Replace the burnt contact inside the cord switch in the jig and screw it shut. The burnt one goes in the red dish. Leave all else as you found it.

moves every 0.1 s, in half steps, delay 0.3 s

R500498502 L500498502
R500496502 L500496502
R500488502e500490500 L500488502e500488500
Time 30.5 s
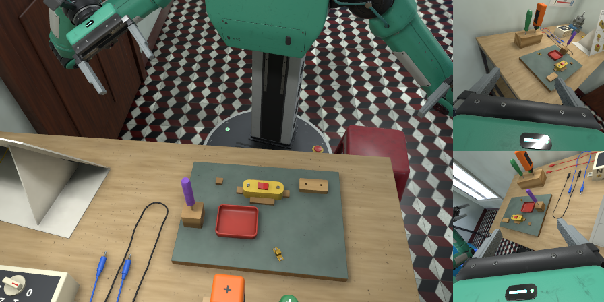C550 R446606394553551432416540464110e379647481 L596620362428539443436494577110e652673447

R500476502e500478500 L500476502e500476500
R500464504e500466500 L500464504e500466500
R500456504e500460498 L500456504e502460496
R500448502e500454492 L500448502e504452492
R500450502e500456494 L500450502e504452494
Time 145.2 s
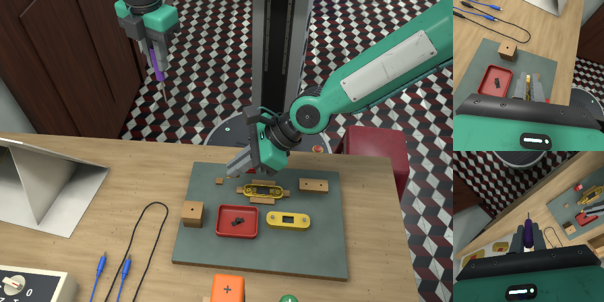C550 R461606400500600500583500445016e383552449 L496645363432573498497500600009e601540368

L494500500e540584510
L496500502e552606518
L504504500e544600522
L506502498e534586524
L510504498e530584528
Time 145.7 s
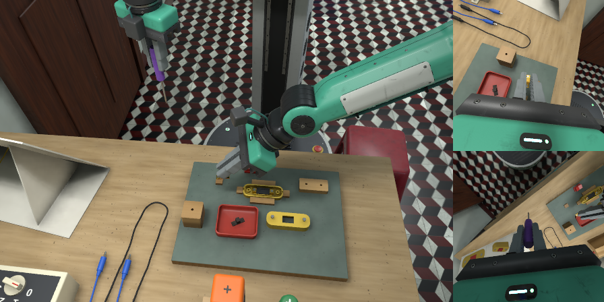C550 R461606400500600500583500445016e383551449 L491645363432573497496500600009e609557369

L514504498500502500500e528582532
L520506498500504500500e526576534
L524508500500506500500e526566534
L528508500500506500500e526560536
L532506500498508500500e526556538
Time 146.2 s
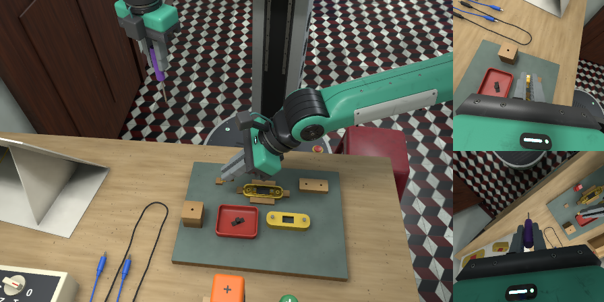C550 R461606400500600500583500445016e383551449 L493646362432573498497500600009e619581376

L536504502500508500500e524550538
L536506504500508500500e522542536
L536504504500508500500e520534532
L534502504500508500500e518530528
L530502504500508500500e514524524
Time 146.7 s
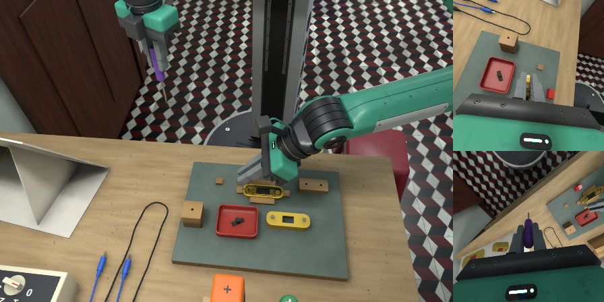C550 R461606400500600500583500445016e383551449 L501648361432573502503500600009e627597387

L526502504500508500500e510518520
L520502504500506500500e508512514
L514500504e504510510
L506498502500502500500
hold
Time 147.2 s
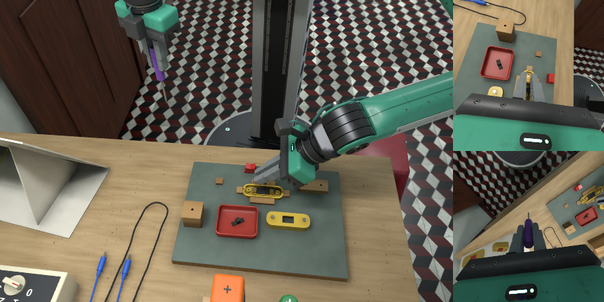C550 R461606400500600500583500445016e383551449 L510649362432573507511500599009e633604395

hold
hold
L502510504
L502522504
L502528504
L502526502
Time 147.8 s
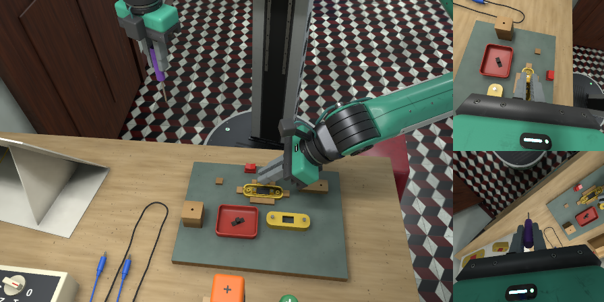C550 R461606400500600500583500445016e383551449 L511650362432573509512500599009e634605396

L502516504
hold
L500498502
hold
hold
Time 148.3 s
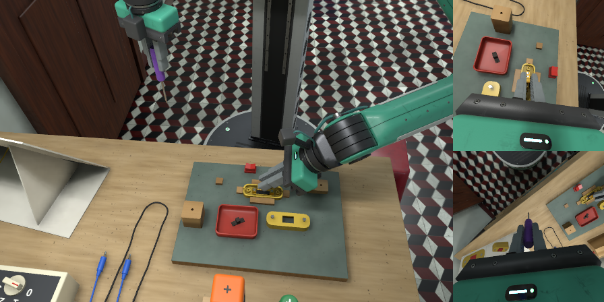C550 R461606400500600500583500445016e383551449 L512656363432573509512500599009e633608398

hold
L500504504498500492500
L502508504498500484500
L500506504498500482500
L498502502498500486500
L498500502498500492500
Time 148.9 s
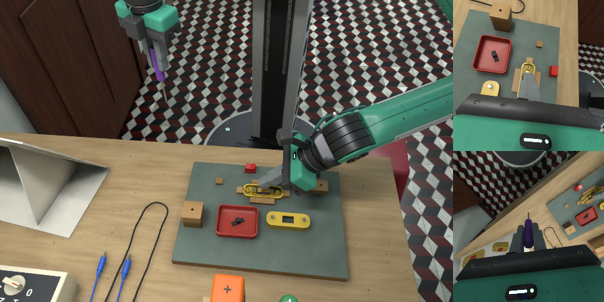C550 R461606400500600500583500445016e383551449 L512657363435576508512500599000e633607397

hold
hold
L498492502502500514520
L496488502504500526500
L498490502502500518500
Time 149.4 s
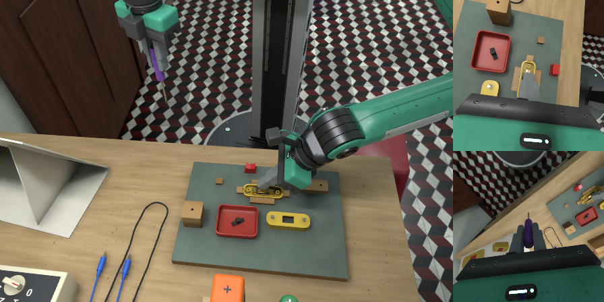C550 R461606400500600500583500445016e383551449 L512658363442581507512500599000e630606394

hold
L498498502500500502500
hold
hold
hold
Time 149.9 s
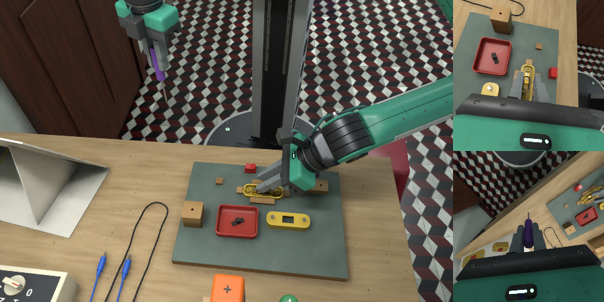C550 R461606400500600500583500445016e383551449 L511656363432573508512500599020e633608397

L504506500498500490500
L504512498496500482500
L502508500498500484500
L500504502498500490500
L500502502
L500498502500500498480
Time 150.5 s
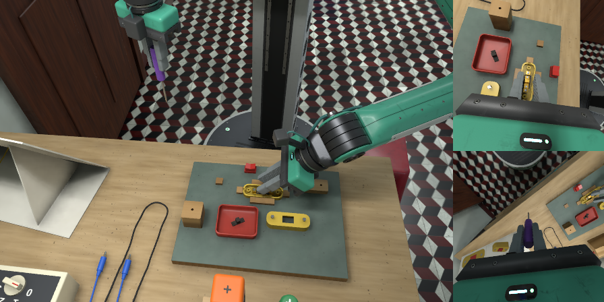C550 R461606400500600500583500445016e383551449 L511658362437577508512500599020e631607396

L500498502
hold
hold
hold
hold
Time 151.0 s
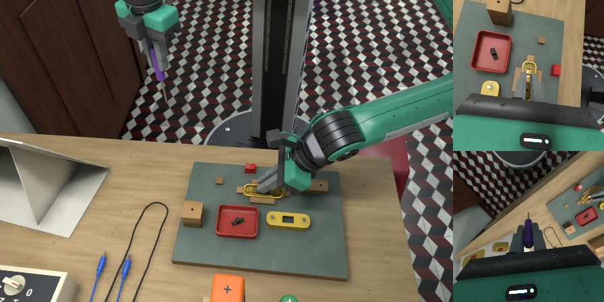C550 R461606400500600500583500445016e383551449 L511659362441580507512500599009e630607395

L500498502500500498500
L498496502498500494500
hold
L498498502500500500500
L500500502502500506500
L500500502502500512500
L502500502502500514500
